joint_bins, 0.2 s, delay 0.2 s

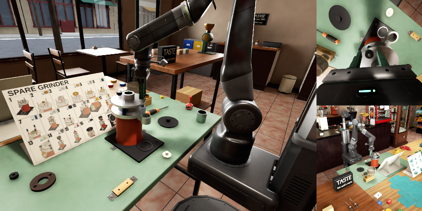R joints -24 20 99 0 62 169, 443 98 230, 0 0 -100, -57 82 0, 46. Torso joints 407. Base. Camera -53 606 515, 56 -71 -43, -77 -64 5

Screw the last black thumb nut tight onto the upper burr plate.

122 126 112 128 148 115 106 128 128 128 128
